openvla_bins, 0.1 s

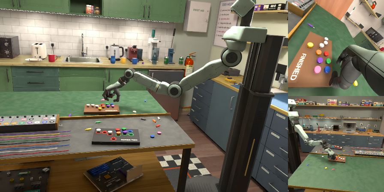R -245 41 1671, -9 94 32, -97 -15 18, 17, tips 22 31 129, 23 82 130, 7 52 89, -14 48 79. Base. Camera 630, 7 -95 -31

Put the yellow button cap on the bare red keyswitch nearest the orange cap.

129 122 145 127 132 130 38 128 128 128 128 128 128 128 128 128 128 128 128 128 128 128
